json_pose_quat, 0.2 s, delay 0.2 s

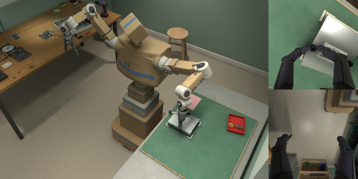R 309 -469 267, 0 0 -100, 0 100 0, 126, tips 0 -74 146, 0 74 147. L 292 533 79, 0 0 -100, -87 -49 0, 25, tips 0 21 146, 0 -21 147. Base. Camera 1236 888 1386, -56 -44 -70, -60 80 -2
{"right": {"position": [0.309, -0.469, 0.267], "rotation": [0.001, 0.000, -1.000, 0.000], "gripper": 0.126, "thumb": [0.000, -0.074, 0.146], "index": [0.000, 0.074, 0.147]}, "left": {"position": [0.292, 0.533, 0.079], "rotation": [0.002, 0.863, -0.505, 0.001], "gripper": 0.025, "thumb": [0.000, 0.021, 0.146], "index": [0.000, -0.021, 0.147]}, "base": [0.000, 0.000, 0.000]}

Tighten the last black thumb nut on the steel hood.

{"right": {"position": [0.309, -0.469, 0.268]}, "left": {"rotation": [0.002, 0.960, -0.281, 0.000], "index": [0.000, -0.020, 0.147]}}
